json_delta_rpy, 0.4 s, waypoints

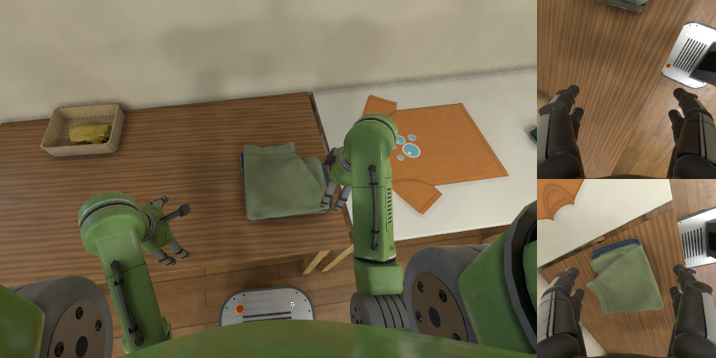R 408 -214 228, 21 -1 -98, -93 32 -20, 126, tips 18 -74 146, 18 74 147, -18 74 147, -18 -74 147. L 306 222 226, 26 2 -97, -90 -35 -25, 126, tips 18 74 146, 18 -74 146, -18 -74 146, -18 74 146. Base. Head -5 62. Camera 95 -6 848, 47 -4 -88, -9 -100 0

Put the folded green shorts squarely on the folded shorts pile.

{"done": true}
